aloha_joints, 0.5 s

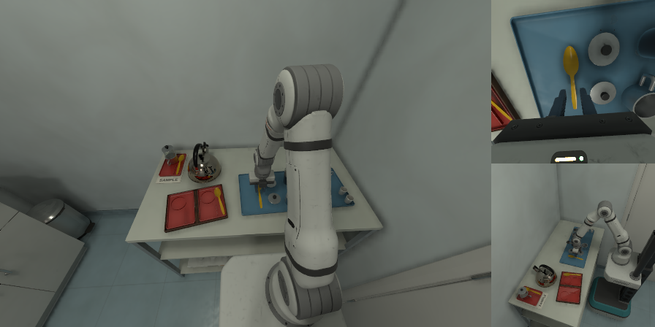R joints -7 28 128 0 24 6, 466 47 899, 0 0 -100, 2 -100 0, 26. Torso joints 539. Base. Camera 4 145 1571, 69 -4 -72, -6 -100 0
[-0.115, 0.492, 2.228, -0.001, 0.421, 0.099, 0.24, 0.539, 0.000, 0.000, 0.000]

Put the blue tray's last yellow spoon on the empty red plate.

[-0.115, 0.555, 2.228, -0.001, 0.357, 0.098, 0.24, 0.539, 0.000, 0.000, 0.000]
